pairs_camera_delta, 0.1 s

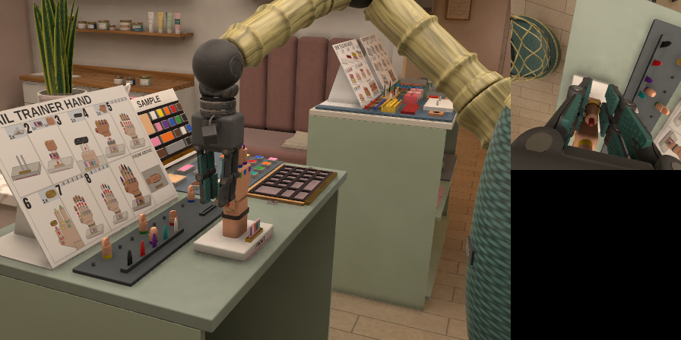R -68 41 1009, -2 95 30, -91 -14 38, 23. Camera 481, 2 -95 -30

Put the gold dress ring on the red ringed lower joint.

position x=+0 y=+0 z=+0 grip=+10
